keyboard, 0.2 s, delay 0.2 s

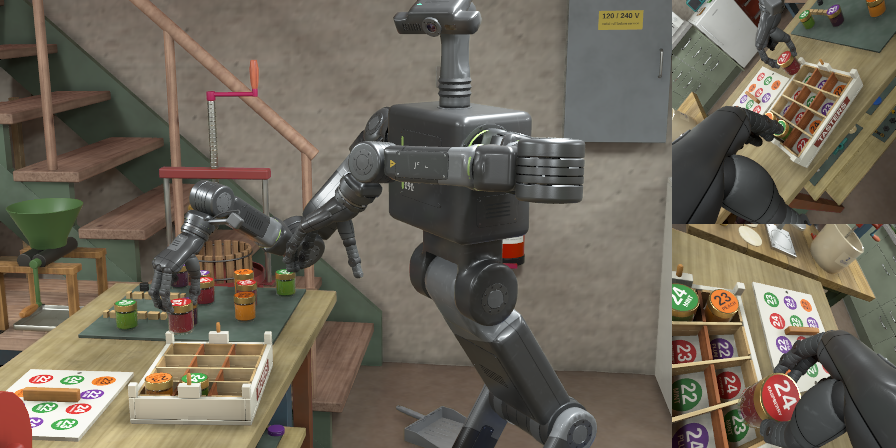R -326 581 1784, 0 100 2, -72 1 -69, 44, tips 15 16 124, 24 75 126, 6 76 125, -10 43 56, -22 42 51. L -22 449 1563, 0 100 0, 87 0 -49, 96, tips 15 12 123, 21 -106 124, 4 -106 125, -13 -107 122, -28 -104 102. Base. Camera 740, 0 23 97, 100 2 0

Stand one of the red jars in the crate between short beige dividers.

R> a1 f9 s8 x15
